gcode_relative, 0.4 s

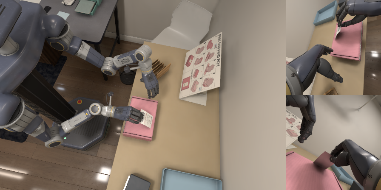R 559 -44 929, 86 0 -52, 52 0 86, 0, tips 15 42 124, 21 53 125, 4 53 125, -12 50 121, -28 51 109. L 558 130 930, -7 13 -99, -64 76 14, 96, tips 15 12 123, 21 -104 125, 4 -106 125, -13 -107 122, -28 -105 102. Base. Camera 563 -302 1753, -2 42 -91, 98 19 7

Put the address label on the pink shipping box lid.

T1 G91 G1 X-29.4 Y0.6 Z-30.3 A0.2 B-2.6 C0.0 S0.0
